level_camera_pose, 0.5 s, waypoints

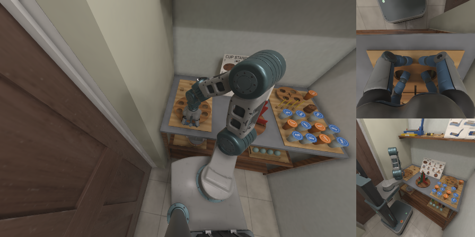R 83 673 413, 1 100 4, -58 -3 82, 36, tips 0 -23 154, 23 0 155, 0 32 158, -32 0 158. Base. Camera 732, 0 84 54, 100 0 0
R521668353501600504442497582036t500500500i500500500m500500500r500500500 B500500500

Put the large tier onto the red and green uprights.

R528658352501600509442493582021t499513495i476504487m496462478r539504478
